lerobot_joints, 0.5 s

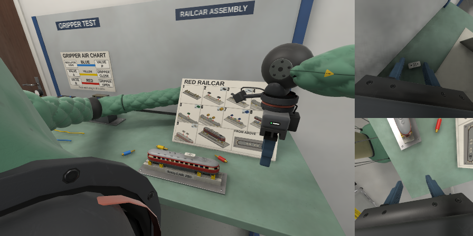R joints 98 56 -89 139 -82 91 -14, 506 -180 154, 0 0 -100, 99 13 0, 60. L joints 66 44 -68 100 68 -55 7, 892 119 28, 46 -48 -75, -73 -69 -1, 47. Torso joints 629. Base. Camera 101 -206 405, 74 55 -40, 59 -81 -3
{"right_j1.pos": 98.3, "right_j2.pos": 56.1, "right_j3.pos": -89.1, "right_j4.pos": 139.1, "right_j5.pos": -81.6, "right_j6.pos": 91.4, "right_j7.pos": -14.2, "right_grip.pos": 55, "left_j1.pos": 65.5, "left_j2.pos": 43.6, "left_j3.pos": -68.2, "left_j4.pos": 100.2, "left_j5.pos": 68.1, "left_j6.pos": -55.3, "left_j7.pos": 6.8, "left_grip.pos": 43, "t1.pos": 629.1, "forward.pos": 0.0, "left.pos": 0.0, "turn_left.pos": 0.0}

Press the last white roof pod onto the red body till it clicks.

{"right_j1.pos": 98.3, "right_j2.pos": 56.1, "right_j3.pos": -89.1, "right_j4.pos": 139.2, "right_j5.pos": -81.6, "right_j6.pos": 91.4, "right_j7.pos": -14.2, "right_grip.pos": 55, "left_j1.pos": 64.9, "left_j2.pos": 43.0, "left_j3.pos": -68.5, "left_j4.pos": 99.9, "left_j5.pos": 67.1, "left_j6.pos": -54.8, "left_j7.pos": 7.2, "left_grip.pos": 43, "t1.pos": 629.1, "forward.pos": 0.0, "left.pos": 0.0, "turn_left.pos": 0.0}
